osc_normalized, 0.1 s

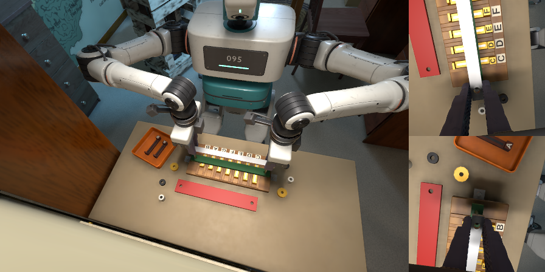R 410 -81 111, 0 0 -100, -100 0 0, 18. L 411 165 111, 0 0 -100, -100 1 0, 18. Base. Camera 704 79 715, -49 -19 -85, -25 97 -7

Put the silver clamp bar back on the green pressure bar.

[0.000, -0.002, -0.007, 0.000, 0.000, 0.000, 0.99, 0.000, -0.001, -0.007, 0.000, 0.000, 0.000, 0.99, 0.000, 0.000, 0.000]
